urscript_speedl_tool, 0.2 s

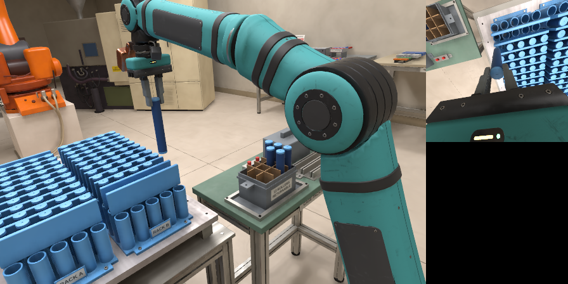R -179 190 793, 0 100 0, -77 0 -64, 26. Camera 536, -3 38 92, 100 8 0

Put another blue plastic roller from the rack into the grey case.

speedl(in_tool([0.067, -0.178, 0.022, 0.02, -0.01, 0.50]), a=5)
rq_move(255)
